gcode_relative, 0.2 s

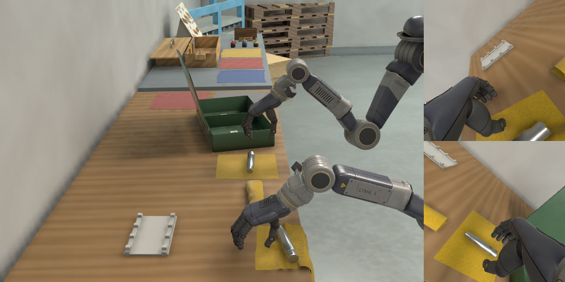R 575 -116 952, -1 0 -100, 100 0 -1, 50, tips 15 14 124, 21 79 126, 4 79 125, -12 80 122, -28 81 109. L 604 352 864, 14 0 -99, -99 -1 -14, 50, tips 15 -14 124, 21 -79 125, 4 -79 125, -12 -80 122, -28 -82 109. Base. Camera 621 1350 1542, 7 -92 -38, -100 -6 -4

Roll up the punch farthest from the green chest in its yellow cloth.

T1 G91 G1 X0.0 Y0.0 Z0.0 A0.0 B0.0 C0.0 S50.0
T2 G91 G1 X0.1 Y0.2 Z-2.6 A0.0 B0.0 C0.0 S49.7
